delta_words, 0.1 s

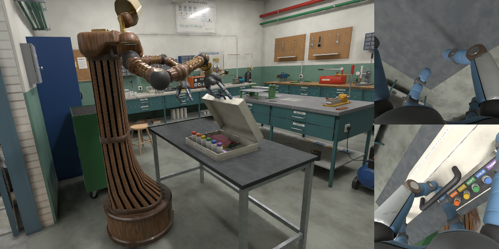R 215 214 1543, 40 89 22, -81 46 -37, 0, tips 0 -9 178, 131 0 169, 0 8 178, -131 0 169. L -43 310 2062, 0 100 -1, -88 0 -48, 44, tips 0 32 179, 144 0 160, 0 -32 179, -146 0 158. Base. Camera 590, -1 26 97, 100 5 0

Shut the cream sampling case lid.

R left 16 down 10 near 9 tipright 1t500502499i500500500m500496498r500500500 L right 0 open 1t500500500i503500497m500500500r501500501 B500500500
